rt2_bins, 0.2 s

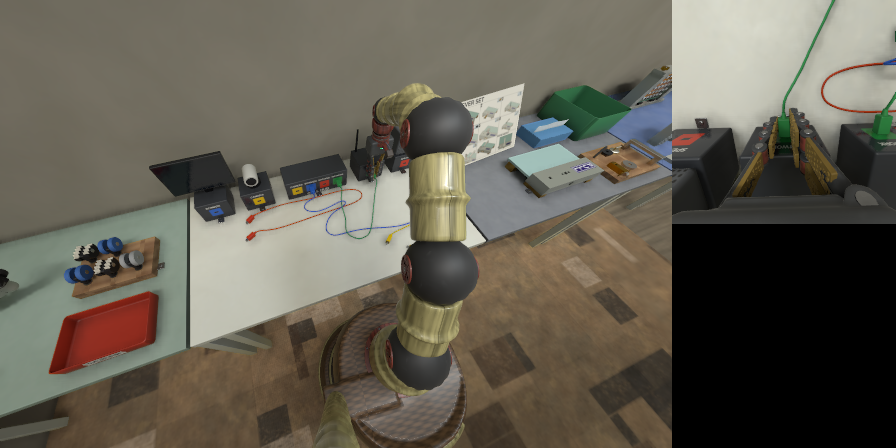R 697 -141 56, -1 0 -100, -13 99 0, 18. Base. Camera 44 174 747, 53 -12 -84, -22 -98 0

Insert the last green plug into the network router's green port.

0 128 128 128 128 128 128 239 128 128 128
